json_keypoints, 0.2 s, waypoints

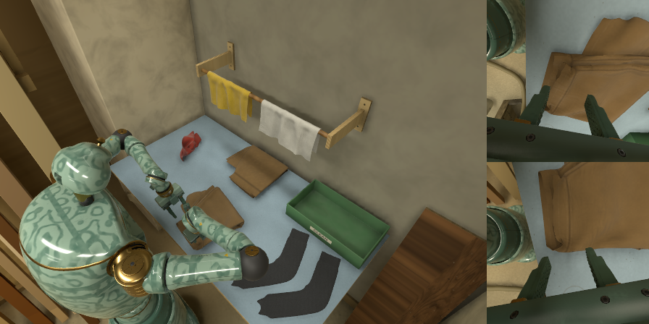R 333 -110 112, 15 25 -95, 99 -1 16, 54. L 346 50 111, 15 -26 -95, 99 0 15, 54. Base. Camera 31 -706 1158, 49 52 -70, 71 -70 -2
{"right": {"points": [314.9, -141.1, 226.3, 296.7, -110.2, 106.0, 369.7, -110.7, 117.5]}, "left": {"points": [328.3, 81.2, 225.1, 382.6, 49.7, 116.4, 309.7, 49.5, 105.0]}, "base": [0.0, 0.0, 0.000]}

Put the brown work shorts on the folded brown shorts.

{"right": {"points": [315.6, -142.2, 233.6, 295.8, -111.6, 113.5, 368.8, -112.0, 124.0]}, "left": {"points": [329.4, 81.5, 232.4, 382.3, 50.4, 123.0, 309.3, 50.5, 112.4]}, "base": [0.2, 0.2, 0.000]}
